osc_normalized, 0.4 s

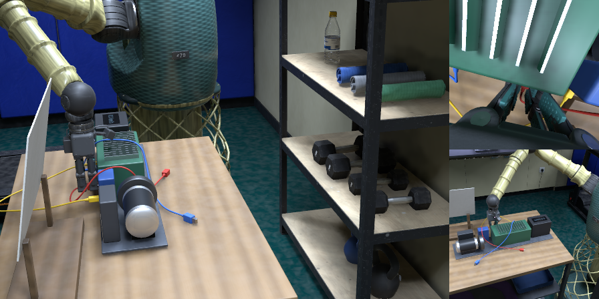R 749 -399 860, 0 -1 -100, 99 -11 0, 15. Base. Camera 2350 -496 1530, -90 27 -35, 30 95 -3

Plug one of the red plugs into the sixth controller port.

[0.002, 0.026, 0.000, 0.000, 0.000, 0.000, 0.90, 0.000, 0.000, 0.000]
